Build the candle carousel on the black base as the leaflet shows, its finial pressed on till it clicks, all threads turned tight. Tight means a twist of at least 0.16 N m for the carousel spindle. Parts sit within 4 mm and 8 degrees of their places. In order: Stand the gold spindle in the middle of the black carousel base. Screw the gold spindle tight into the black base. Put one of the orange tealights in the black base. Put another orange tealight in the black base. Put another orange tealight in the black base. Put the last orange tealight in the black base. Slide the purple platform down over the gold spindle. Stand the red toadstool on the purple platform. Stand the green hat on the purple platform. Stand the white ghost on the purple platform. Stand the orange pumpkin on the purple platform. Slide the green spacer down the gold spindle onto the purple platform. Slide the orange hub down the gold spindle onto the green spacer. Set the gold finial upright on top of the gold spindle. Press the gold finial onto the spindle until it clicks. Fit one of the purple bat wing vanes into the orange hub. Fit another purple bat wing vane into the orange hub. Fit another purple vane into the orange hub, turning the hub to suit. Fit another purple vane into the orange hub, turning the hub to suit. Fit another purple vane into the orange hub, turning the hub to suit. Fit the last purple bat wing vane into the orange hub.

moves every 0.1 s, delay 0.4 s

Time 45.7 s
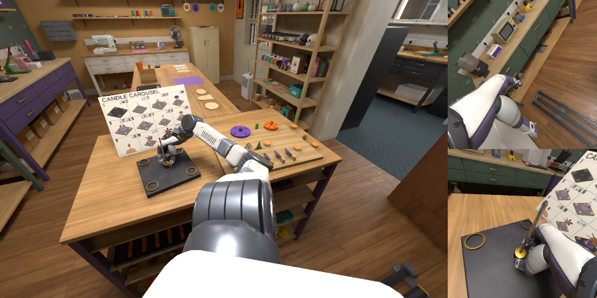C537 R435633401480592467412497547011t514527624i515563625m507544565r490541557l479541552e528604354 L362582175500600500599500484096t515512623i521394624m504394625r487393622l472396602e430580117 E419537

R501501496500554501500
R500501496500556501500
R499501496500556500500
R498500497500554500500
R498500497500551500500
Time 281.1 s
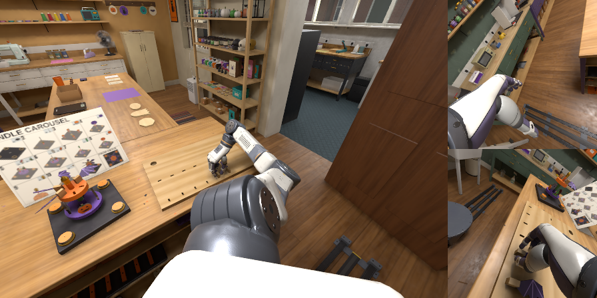C537 R494648400503599486413496452008t515530624i515564626m507543574r490540566l479539560e542604347 L362583175500600500599500484096t515512623i521394624m504394625r487393622l472396602e430580116 E419537

Ri500494500
Rt500504500i501494500
Rt500504500i501494500
Rt501502499i501496498
Rt501507497i502491496m500500498r500500499l500500498
Rt501512495i502487494m500500497r500500497
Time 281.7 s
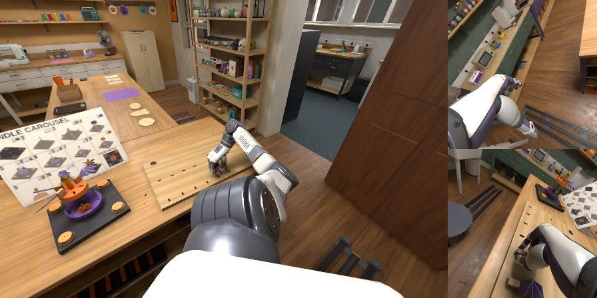C537 R494648400503599486413496452001t515535624i516558626m507543574r490540566l479539560e542604348 L362583175500600500599500484096t515512623i521394624m504394625r487393622l472396602e430580116 E419537

R500499500t501513495m500500497l501500497
R500492500t501513496m500500497r500500497
R499484500m500500497r500500497l501500498
R496476499m500500497l500500498
R488473495500501500500m500500497r500500497l500500498e502494503
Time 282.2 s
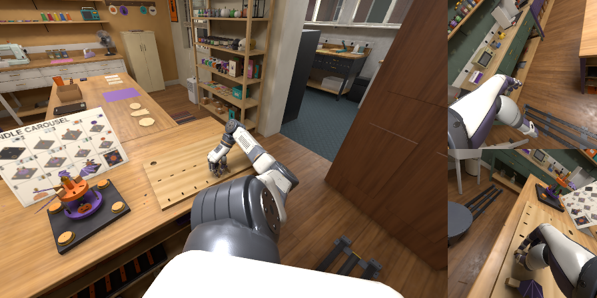C537 R494648400503599486413496452000t515536624i516556625m507543572r490540564l479539558e542604347 L362583175500600500599500484096t515512623i521394624m504394625r487393622l472396602e430580116 E419537

R470472489500504500500e498498503
R454475484500508500500m500500497r500501497l500501498e493504501
R444476480500514500500e490509500
R442475480499519500500m500500497l500501498
R442475479499525501500m500501498r499501498l500501498
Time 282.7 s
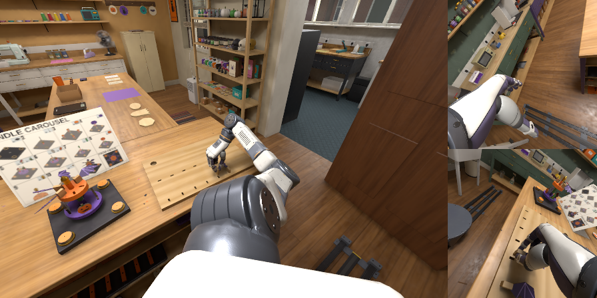C537 R490638398503599486412496453000t515536624i516556625m507544567r491540560l479539555e542602348 L362583175500600500599500484096t515512623i521394624m504394625r487393622l472396602e430580116 E419537

R443475479500529501500
R444476479500533501500
R445476480500534501500m500501499r500502499
R447479481500534501500
R449482482500533501500
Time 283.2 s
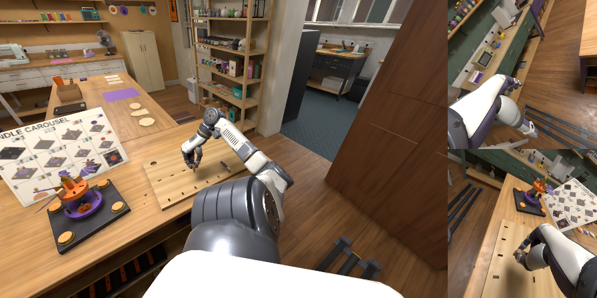C537 R462625388499599485402497482000t515536624i516556625m507544564r490541557l479541552e537606348 L362583175500600500599500484096t515512623i521394624m504394625r487393622l472396602e430580116 E419537

R450487482500533501500
R450490482500534501500
R449492481500533501500
R450494481500531501500e453479523
R453496483500528501500e447483517
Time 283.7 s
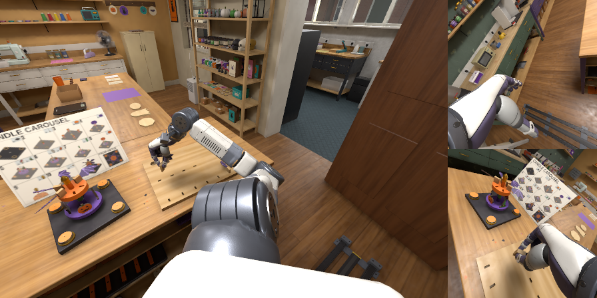C537 R435614379492599488408497539000t515536624i516556625m507545563r490543556l478541551e529605353 L362583175500600500599500484096t515512623i521394624m504394625r487393622l472396602e430580117 E419537

R457497485500525501500e444489509
R458497485500524500500e438500499
R453496483500523500500
R447495480500521500500
R445495479500517500500
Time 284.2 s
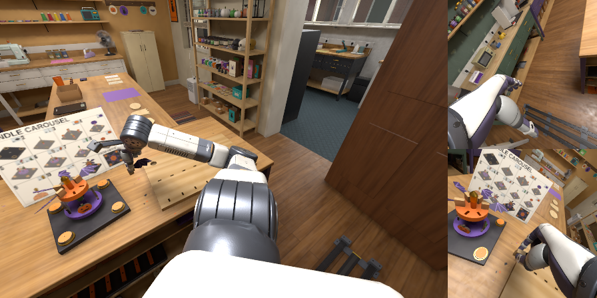C537 R410611370486599495441496581000t515536624i516556625m507546563r490543556l478541551e505596363 L362583175500600500599500484096t515512623i521394624m504394625r487393622l472396602e430580116 E419537

R448497479500512500500
R461501484500506501500
R475505490501503501500
R488506496
R495503499500500500500
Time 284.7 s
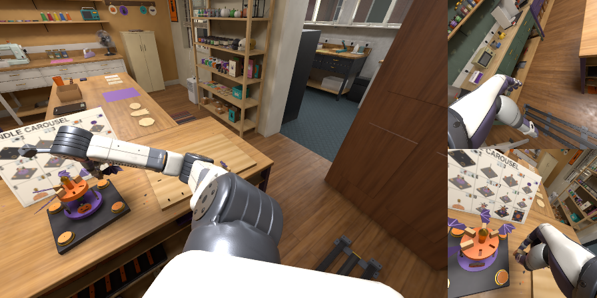C537 R385609361486599499473497596000t515536624i516556625m507546563r490543556l478541551e469600352 L363583175500600500599500484096t515512623i521394624m504394625r487393622l472396602e430580116 E419537

R498501500
hold
hold
hold
R500500500
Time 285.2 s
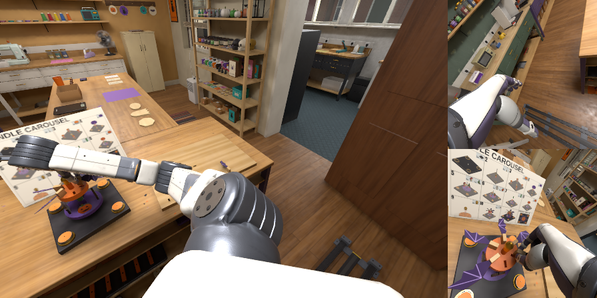C537 R375611358485599501478496597000t515536624i516556625m507546563r490543556l478541551e461600347 L362582175500600500599500484096t515512623i521394624m504394625r487393622l472396602e430580116 E419537

R500501500499500500500
R499502500497499499500
R499503501497499499500
R499503501498499499500
R500503501
R501504500
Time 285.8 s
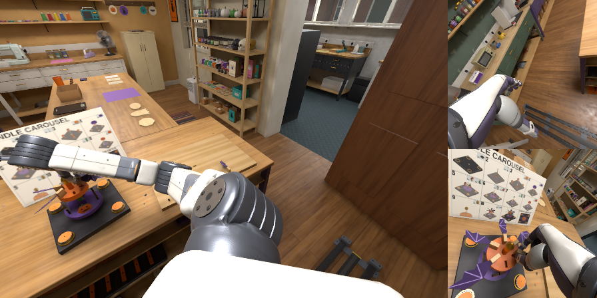C537 R374611358486599499477498597000t515536624i516556625m507546563r490543556l478541551e461600347 L362583175500600500599500484096t515512623i521394624m504394625r487393622l472396602e430580116 E419537

R501505500
R500505500
R500504500
hold
hold
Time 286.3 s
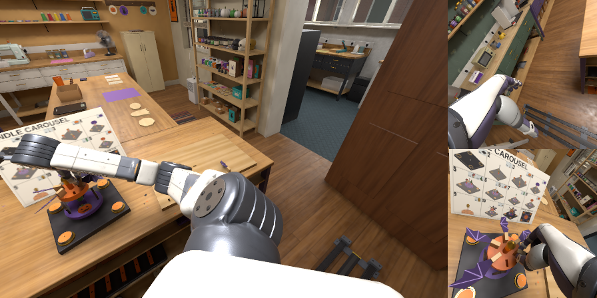C537 R374613358487599497476500597000t515536624i516556625m507546563r490543556l478541551e462601347 L362583175500600500599500484096t515512623i521394624m504394625r487393622l472396602e430580116 E419537

hold
R500502500500501500500
R500505500500502500500t503513496i502489496
R500506500
R500505500500500500500
R499502502500494500500
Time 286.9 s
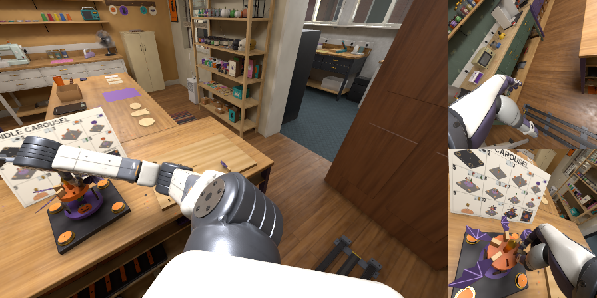C537 R374614358486599497477500597000t515536624i516556625m507546563r490543556l478541551e462601347 L362583175500600500599500484096t515512623i521394624m504394625r487393622l472396602e430580116 E419537

R499500503500488500500
R498500505500484500500
R497501505500481500500e514494513
R496501506500478500500
R496500506499476500500
